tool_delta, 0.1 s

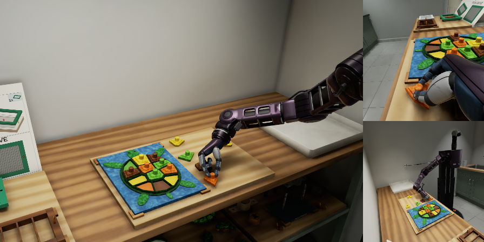R 124 632 902, 15 70 -69, -98 0 -21, 5, tips 12 27 104, 13 51 105, 5 37 58, -8 34 52, -18 33 47. Base. Camera 679, 2 45 89, 100 -4 0

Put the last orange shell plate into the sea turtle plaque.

R512506489495499505495t500507498i501494498m500500499r499501499l500501500 B500500500
